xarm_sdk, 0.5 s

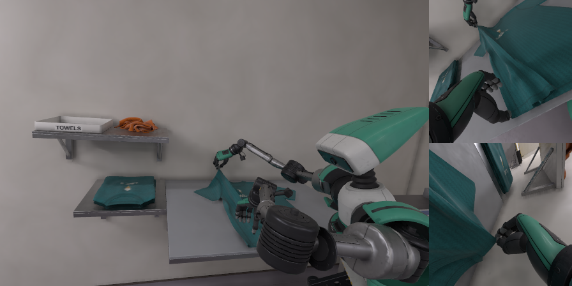R 670 -614 931, 24 -40 -88, 89 46 4, 0, tips 15 49 121, 21 57 126, 4 52 124, -12 50 122, -28 52 109. L 417 -67 890, 0 0 -100, -44 90 0, 61, tips 15 -9 124, 21 -85 125, 4 -85 125, -13 -85 122, -28 -88 110. Base. Camera 389 776 1354, 22 -96 -19, -97 -24 9
right.set_servo_cartesian([670.0, -613.5, 930.6, 177.7, 27.8, 116.0])
right.set_gripper_position(0)
right.move_thumb(15.4, 48.5, 121.3)
right.move_index(21.5, 57.0, 126.1)
right.move_middle(4.4, 52.5, 123.6)
right.move_ring(-12.1, 50.5, 121.7)
right.move_little(-28.0, 52.1, 109.4)
left.set_servo_cartesian([416.5, -67.3, 890.1, -179.9, 0.1, -154.0])
left.set_gripper_position(544)
left.move_thumb(14.8, -8.6, 124.3)
left.move_index(21.5, -85.0, 125.1)
left.move_middle(4.0, -85.1, 125.1)
left.move_ring(-12.8, -85.5, 121.7)
left.move_little(-27.8, -87.8, 109.5)
base.move(0.0, 0.0, 0.0)

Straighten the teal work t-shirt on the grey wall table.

right.set_servo_cartesian([669.9, -613.5, 930.6, 177.7, 27.8, 116.0])
right.move_thumb(16.3, 54.0, 119.3)
right.move_index(20.3, 47.5, 122.1)
right.move_middle(4.5, 52.3, 123.6)
right.move_ring(-12.1, 50.4, 121.7)
right.move_little(-27.9, 52.0, 109.4)
left.set_servo_cartesian([415.9, -68.8, 873.2, -179.8, 0.6, -152.7])
left.set_gripper_position(535)
left.move_thumb(14.9, -9.2, 124.2)
left.move_index(21.5, -84.0, 125.1)
left.move_middle(4.1, -84.1, 125.1)
left.move_ring(-12.8, -85.2, 121.7)
left.move_little(-27.6, -87.2, 109.5)
base.move(0.1, 0.0, 0.0)
